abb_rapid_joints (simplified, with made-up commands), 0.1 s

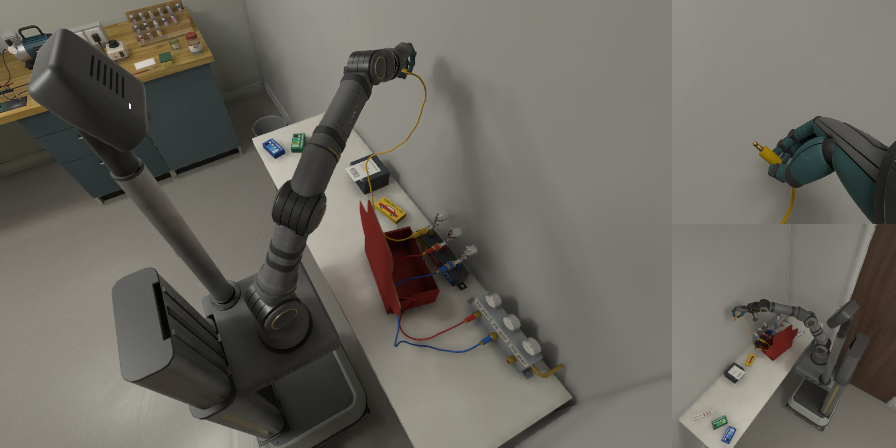R joints -10 22 32 54 -29 40 16, 580 296 545, 48 21 -85, 77 38 52, 7, tips 12 28 104, 20 49 106, 6 48 105. Torso joints 576. Base. Camera 86 -365 1042, 22 54 -82, 89 -45 -6
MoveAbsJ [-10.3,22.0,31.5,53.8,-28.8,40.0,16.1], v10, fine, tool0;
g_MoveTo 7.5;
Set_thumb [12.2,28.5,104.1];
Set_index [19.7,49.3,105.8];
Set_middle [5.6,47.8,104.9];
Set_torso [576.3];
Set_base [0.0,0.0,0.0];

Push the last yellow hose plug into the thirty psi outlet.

MoveAbsJ [-8.2,22.2,31.2,51.5,-27.6,40.1,14.6], v200, fine, tool0;
g_MoveTo 0.0;
Set_thumb [14.1,43.4,99.1];
Set_index [18.1,40.2,102.7];
Set_middle [5.0,42.6,102.6];
